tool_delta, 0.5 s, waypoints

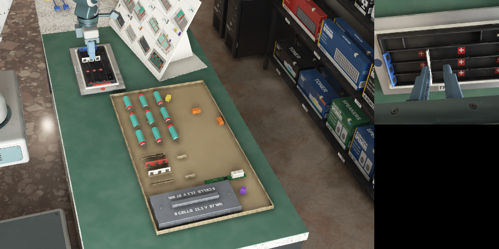R -288 1050 1579, 1 100 1, 29 1 -96, 20. Base. Camera 1105, 2 65 76, 100 -4 0

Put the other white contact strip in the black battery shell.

R531690487499500500500 B500500500
